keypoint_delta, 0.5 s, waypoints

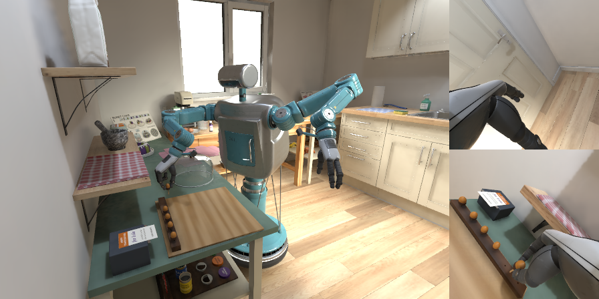R -260 438 896, 0 100 0, -82 0 -57, 7, tips 15 29 124, 16 58 126, 6 44 66. L 352 346 747, 0 100 0, -4 0 100, 96, tips 15 12 123, 21 -106 124, 4 -106 125. Base. Camera 556, -1 30 95, 100 2 0

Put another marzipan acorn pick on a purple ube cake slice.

R458472609494501497503501508t501511497i502490497m500501497 L500499500 B500500500
